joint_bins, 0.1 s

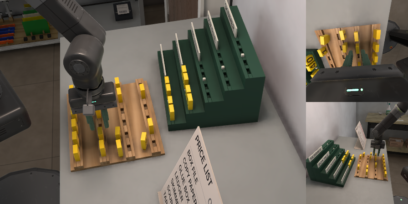R joints 43 37 107 0 36 71, 299 -317 84, 0 0 -100, -91 42 0, 26. Torso joints 527. Base. Camera 49 -1020 901, 36 60 -72, 82 -57 -6

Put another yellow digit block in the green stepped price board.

128 129 128 128 126 128 60 128 128 128 128
